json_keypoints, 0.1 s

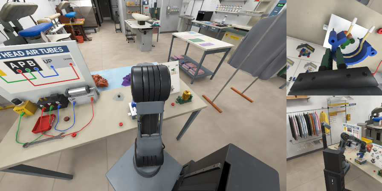R 332 -260 151, 0 0 -100, 0 100 0, 14. Base. Head -48 45. Camera -6 106 665, 47 -52 -71, -74 -67 0
{"arm": {"points": [331.5, -260.5, 270.7, 331.8, -277.1, 150.6, 331.8, -243.3, 150.7]}, "base": [0.0, 0.0, 0.000], "head": [-0.839, 0.790]}

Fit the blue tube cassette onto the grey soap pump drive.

{"arm": {"points": [331.5, -260.7, 265.6, 331.8, -273.5, 145.6, 331.8, -247.0, 145.7]}, "head": [-0.837, 0.790]}
